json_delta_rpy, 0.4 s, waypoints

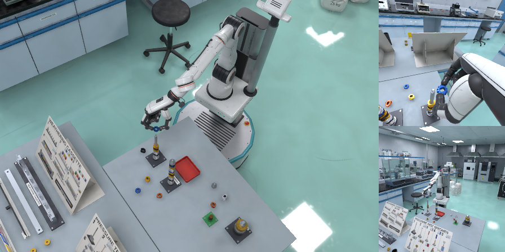R 670 -14 264, 34 26 -90, 60 -80 0, 13, tips 24 42 154, 25 88 156, 9 64 89, -14 61 79, -31 60 72. Base. Camera 1403 615 1805, -47 -28 -84, -61 79 8

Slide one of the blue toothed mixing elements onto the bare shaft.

{"arm": {"position": {"x": 21.6, "y": 16.5, "z": -20.6}, "rotation": {"roll": 0.1, "pitch": 0.6, "yaw": 0.0}, "grip": 0.00, "thumb": {"thumb_x": 0.9, "thumb_y": 8.3, "thumb_z": -3.1}, "index": {"index_x": 1.1, "index_y": -8.0, "index_z": -3.3}, "middle": {"middle_x": 0.0, "middle_y": -0.3, "middle_z": 0.4}, "ring": {"ring_x": -0.4, "ring_y": -0.3, "ring_z": 0.1}, "little": {"little_x": 0.7, "little_y": -0.4, "little_z": 0.5}}}
